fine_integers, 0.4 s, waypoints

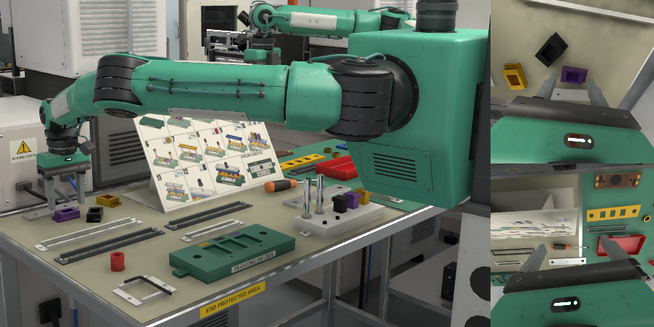R 646 -246 244, -1 0 -100, 0 -100 0, 110. L 771 336 41, 0 1 -100, 16 99 0, 62. Base. Camera -421 1154 522, 60 -75 -27, -78 -63 1
64641,-24640,24407,31368,-20,-168,11000,77085,33553,4091,-2579,-31256,-79,6184,0,0,0

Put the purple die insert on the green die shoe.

64693,-24593,24384,31418,-16,-28,11000,77085,33553,2291,-2586,-31267,-91,6184,0,0,1
